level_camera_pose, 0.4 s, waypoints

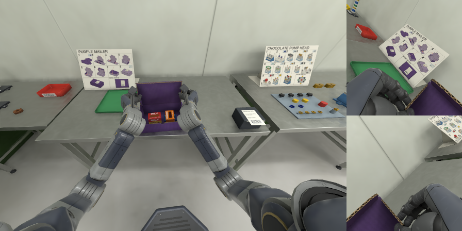R 44 345 512, -51 32 80, 83 -6 55, 3, tips 18 40 123, 20 60 125, 4 58 125, -12 56 121, -27 55 109. L -178 345 489, 31 33 89, 94 6 -35, 3, tips 17 -40 123, 20 -59 126, 4 -57 125, -12 -60 121, -27 -53 109. Base. Head -6 45. Camera 1329, 0 70 71, 100 0 0
R511586378449532580583494555003t500500500i500500500m500500500r500500500l500500500 L456586372531533589594506465003t500500500i500500500m500500500r500500500l500500500 B500500500 E500500

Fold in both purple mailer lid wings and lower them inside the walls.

R509596370448520583583488555000t498507497i500491497m500498499 L459596364532520593593512466000t499490496i500510497m500503499l500499500 E501500
